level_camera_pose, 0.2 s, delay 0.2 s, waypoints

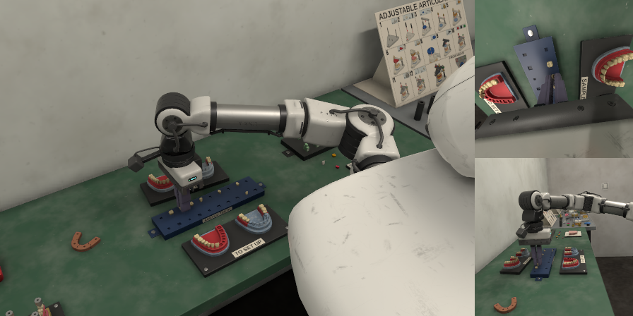R -123 662 728, 0 100 0, -55 0 84, 6. Base. Camera 689, -1 60 80, 100 1 0
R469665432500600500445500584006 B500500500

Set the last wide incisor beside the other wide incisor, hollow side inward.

R469664432500600500446500584000
